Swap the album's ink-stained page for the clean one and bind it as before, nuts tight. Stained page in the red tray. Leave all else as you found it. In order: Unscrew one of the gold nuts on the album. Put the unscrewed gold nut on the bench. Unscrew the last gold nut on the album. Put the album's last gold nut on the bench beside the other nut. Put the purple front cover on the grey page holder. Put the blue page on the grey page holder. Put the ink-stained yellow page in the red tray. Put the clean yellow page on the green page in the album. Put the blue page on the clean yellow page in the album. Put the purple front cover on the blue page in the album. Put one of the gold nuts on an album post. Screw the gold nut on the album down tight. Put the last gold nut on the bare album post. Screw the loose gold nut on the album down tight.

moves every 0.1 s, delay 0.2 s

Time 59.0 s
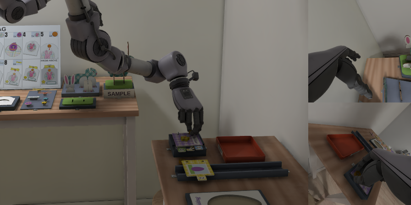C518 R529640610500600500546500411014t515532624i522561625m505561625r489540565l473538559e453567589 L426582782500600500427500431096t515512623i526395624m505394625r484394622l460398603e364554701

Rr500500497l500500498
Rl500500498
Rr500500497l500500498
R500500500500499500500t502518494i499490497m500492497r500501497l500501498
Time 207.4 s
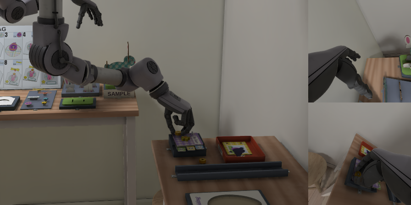C518 R518640609501600500600499490017t515529624i522560626m505561625r489540566l473538559e430571566 L426582782500600500427500431096t515512623i526395624m505394625r484394622l460398603e364554701

Rt502515496i500494497m500494497
R500500500500503500500t502520493i499491496m500491496r500500497l500500497
R501499500500508500500t502520493i499490497m500491496r500500497
R501499501500513500500t502520493i499489497m500490496r500500497l500500498
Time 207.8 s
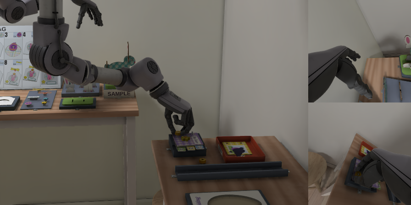C518 R518641609500600500599500489012t515532624i521559625m505560625r489540564l473538557e430571566 L426582782500600500427500431096t515512623i526395624m505394625r484394622l460398603e364554701

R501500501500517500500r500500497l500500498
R500500500500520500500i499490496r500500497l500500498
R500500500500521500500l500501498
R500500500500520500500r500501497l500501498
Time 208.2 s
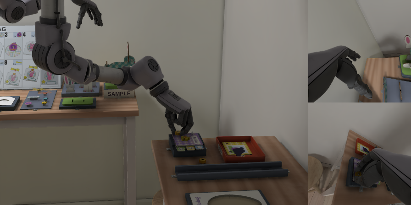C518 R519640609500600500594500466012t513532624i521558625m505560625r489540560l473538555e431571571 L426582782500600500427500431096t515512623i526395624m505394625r484394622l460398603e364554701

R500500500500495500500t506521493l500501498
Ri499493498m500488495l500501498
Rt503520493r500501499
hold
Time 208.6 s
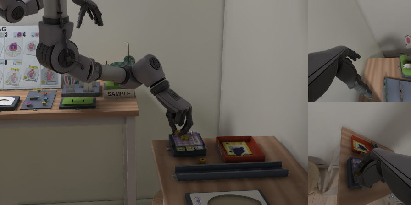C518 R518640609500600500592500462010t516533624i521556624m505560625r488541557l473539552e431571572 L426582781500600500427500431096t515512623i526395624m505394625r484394622l460398603e364554701

hold
Rt500517494m500489495r500501499l500501499
R500500500500501500500t500512496i500496498m500491496
R500500500500504500500
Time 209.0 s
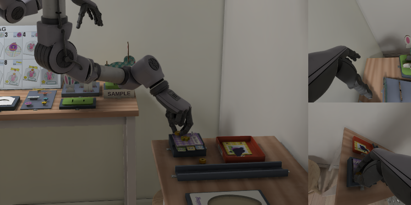C518 R518640609500600500593500462010t516533624i521556625m505560625r488542556l472540551e431571572 L426582782500600500427500431096t515512623i526395624m505394625r484394622l460398603e364554701

R500500500500508500500
R500499500500513500500t499513496i500497499
R501499500500517500500
R501500500500518500500
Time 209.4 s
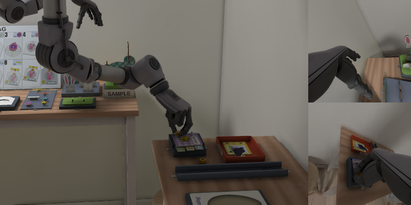C518 R519640609501600500588500452011t515532624i521556624m505560625r488543556l472540551e433571575 L426582782500600500427500431096t515512623i526395624m505394625r484394622l460398603e364554701

R500500500500519500500
R499500500500519500500t503514495
R499501500500519501500t504516495i500497499m500488495
R500501500500519501500t501511497i500497499m500489495
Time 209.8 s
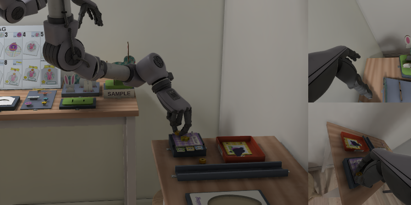C518 R519640609501600500571499430009t515534623i521554624m505561625r488543556l472540550e437570580 L426582782500600500427500431096t515512623i526395624m505394625r484394622l460398603e364554701

R499501500500516501500t500511496m500487494
R498501499500509501500t498509496i500496498m500488494
R497502500t500511495m500491496
Rt500512495
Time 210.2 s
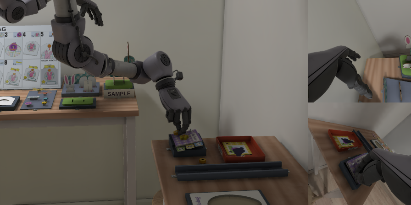C518 R520640609501600500554500416000t517540621i521551622m505559624r488543556l472540550e442570584 L426582782500600500427500431096t515512623i526395624m505394625r484394622l460398603e364554701

Rt500513495i500496499m500490496
hold
Rt500513495i500495499m500489496
R499500500500500500500
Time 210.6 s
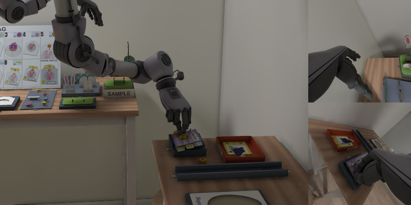C518 R520640609501600500554500416000t517541621i521551623m505559625r488543556l472540550e442569585 L426582782500600500427500431096t515512623i526395624m505394625r484394622l460398603e364554701

Ri500495498m500488495
Rt500513495i499494498m500488495
hold
hold
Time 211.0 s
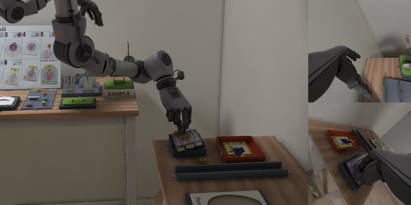C518 R520639609501600500553499415000t517543621i521552623m505557625r488543556l472540550e442569584 L426582781500600500427500431096t515512623i526395624m505394625r484394622l460398603e364554701

Rt500507498i500497499m500493497r500499502l500499502
Rt499497501i500504501m500500499r500499505l501498505
Rt498489503i501510502m500504501r500498509l500499506
Rt498489502m500505500r500498508l500500506
Rt498490502i501508501r500499505l500499504
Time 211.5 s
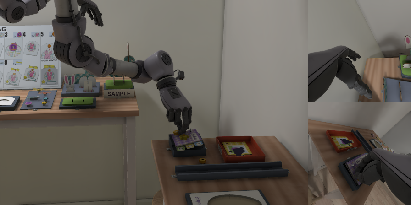C518 R520639609501600500553500415002t517540622i521555624m505560625r488541561l473538555e442569585 L426582782500600500427500431096t515512623i526395624m505394625r484394622l460398603e364554701

Rm500501499r500500502l500499503
Rt500499501i500501500r500500501
Rt500499500i500501500m500502500
Rm500501500
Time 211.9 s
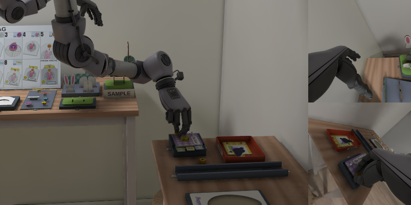C518 R519640609501600500554500416018t515531625i522563625m505564625r489540566l473538560e442569584 L426582782500600500427500431096t515512623i526395624m505394625r484394622l460398603e364554701

Ri500501500
Rt500497500i500503500m500502500
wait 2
Ri500501500m500501500
Rt500496500i500504500m500504500
Rm500504500
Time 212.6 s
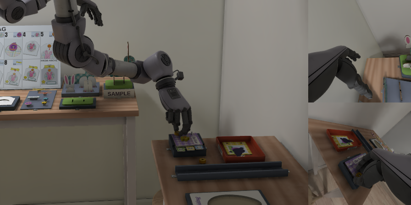C518 R519640609501600500554500416024t515528624i522566625m505566625r489540566l473538560e442569584 L426582782500600500427500431096t515512623i526395624m505394625r484394622l460398603e364554701

hold
hold
Rt500499500
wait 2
R499495500
R498490499
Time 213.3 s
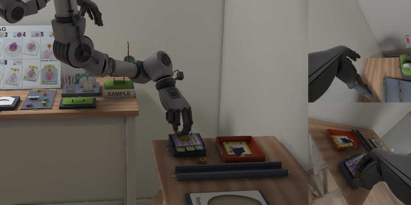C518 R520640609501600500554500416032t515523624i523570626m505570625r489540566l473538560e442569584 L426582782500600500427500431096t515512623i526395624m505394625r484394622l460398603e364554701

R500485497500497500500
R503484492500492500500t500501500i500499500
R509489480500482500500m500499500
R514496468499471501500
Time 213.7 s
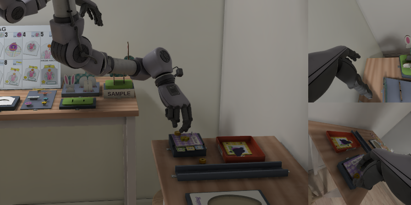C518 R519635608501600500556500417032t515523624i523570626m505570625r489540566l473538560e439570582 L426582782500600500427500431096t515512623i526395624m505394625r484394622l460398603e364554701

R517500459499463501500
R519500456500460500500
R520500454501458500500
R520500456501459500500
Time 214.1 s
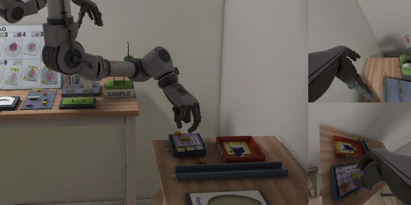C518 R525633595499600499586500450030t515524624i522569625m505569625r489540566l473538560e437570558 L426582782500600500427500431096t515512623i526395624m505394625r484394622l460398603e364554701

R517503464501466499500
R513508472501473499500
R506517484500485500500
R502523494
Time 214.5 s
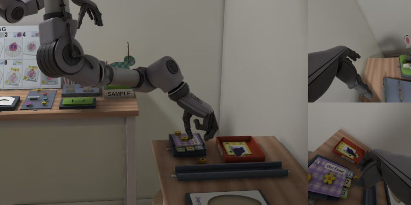C518 R533634578500600500600500502030t515524624i522569625m505569625r489540566l473538560e444562532 L426582781500600500427500431096t515512623i526395624m505394625r484394622l460398603e364554701

R500522501
R500517500
R500509499
hold
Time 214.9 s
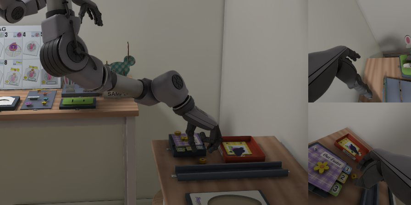C518 R534643575500600500599500511030t515524624i522569625m505569625r489540566l473538560e445564535 L426582782500600500427500431096t515512623i526395624m505394625r484394622l460398603e364554701

hold
R500500500
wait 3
R500503500
R500506500
R500508500
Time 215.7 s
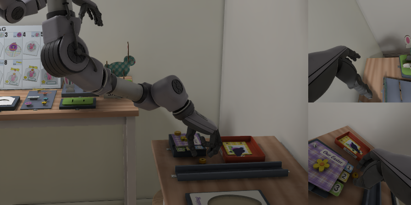C518 R534644575500600499599500511030t515524624i522569625m505569625r489540566l473538560e445564535 L426582782500600500427500431096t515512623i526395624m505394625r484394622l460398603e364554701

R499509500
R500508500501500500500
R500507500
hold
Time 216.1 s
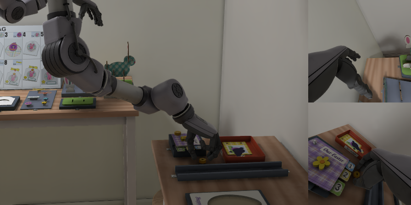C518 R534648575500600500599500511030t515524624i522569625m505569625r489540566l473538560e445565537 L426582782500600500427500431096t515512623i526395624m505394625r484394622l460398603e364554701

hold
hold
Rt500504500i500496500m500497500
Rt500507500i499493500m500493500
Rt500510500m500490500
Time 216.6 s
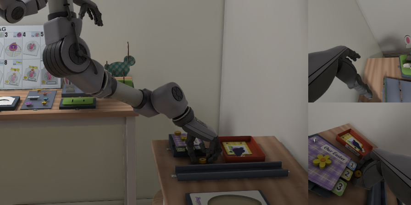C518 R534649575500600500599500511030t515524624i522569625m505569625r489540566l473538560e445565538 L426582782500600500427500431096t515512623i526395624m505394625r484394622l460398603e364554701

Rt500505500i499494500m500495500
Rt500504500i500495500m500496500
Rt500503499i500498499m500499499
Rt501508497i500497498m500497498r500500498l500500498
